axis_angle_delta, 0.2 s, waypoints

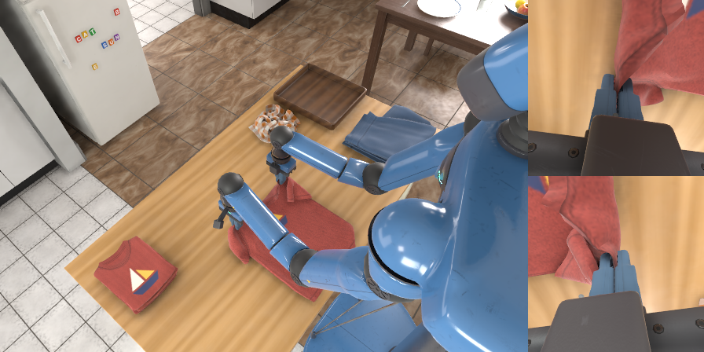R 576 -95 90, 0 0 -100, 100 1 0, 5. L 574 144 91, 0 0 -100, -100 -1 0, 6. Base. Camera 74 557 1213, 40 -45 -80, -77 -64 -2

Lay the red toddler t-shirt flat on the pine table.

right position: 0.0 0.0 -2.0; gripper: 0.0
left position: 0.0 0.0 -2.0; gripper: 0.7
base: 0.0 0.0 0.0
